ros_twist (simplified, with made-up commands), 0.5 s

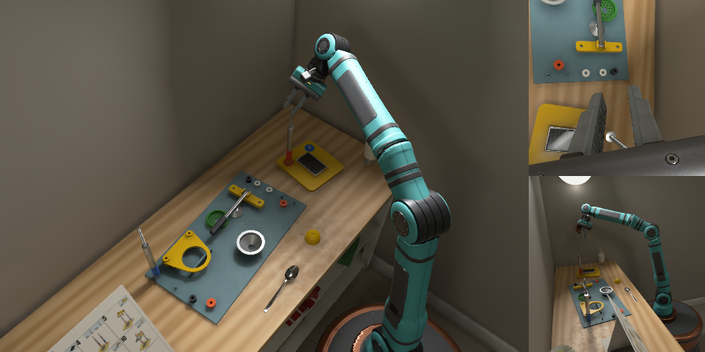R 726 40 377, 7 56 -82, 75 52 41, 23. Base. Camera -181 639 1347, 56 -31 -77, -49 -87 0

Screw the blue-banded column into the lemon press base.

twist: {linear: {x: -0.085, y: 0.263, z: 0.049}, angular: {x: -0.23, y: -0.66, z: 1.03}}
gripper: {position: 0.023}
cmd_vel: {linear: {x: 0.000, y: 0.000}, angular: {z: 0.000}}
